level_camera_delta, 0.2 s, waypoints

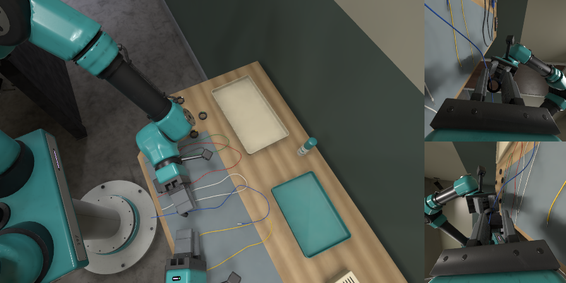R -62 582 -4, -4 20 98, 35 92 -18, 26. L -67 578 63, 44 12 -89, -12 -97 -19, 28. Camera 686, -1 93 37, 100 1 0

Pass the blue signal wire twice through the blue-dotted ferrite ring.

R494500503500501502497 L500500500500500500473
